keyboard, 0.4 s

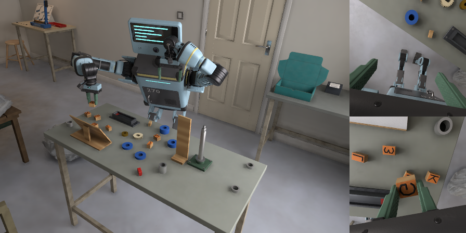R -462 724 1433, -1 100 0, -97 -1 22, 33. L -3 559 1456, 0 100 0, -97 0 23, 110. Base. Camera 858, 2 49 87, 100 -5 0

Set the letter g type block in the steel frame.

R> d95 f1 w1 q28 x11
